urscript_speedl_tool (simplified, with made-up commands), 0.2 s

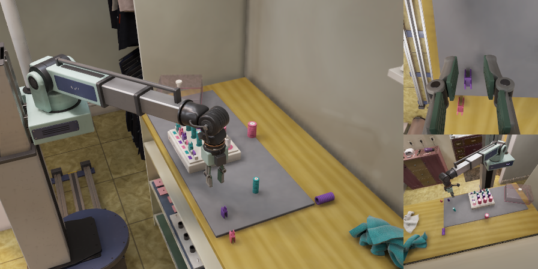R 15 886 1022, 0 100 0, 89 0 45, 30. Base. Camera 1854, -2 57 82, 100 3 0

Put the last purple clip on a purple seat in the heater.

speedl(in_tool([-0.185, -0.021, 0.034, 0.00, 0.01, -0.04]), a=5)
rq_move(176)
set_base([0.000, 0.000, 0.00])
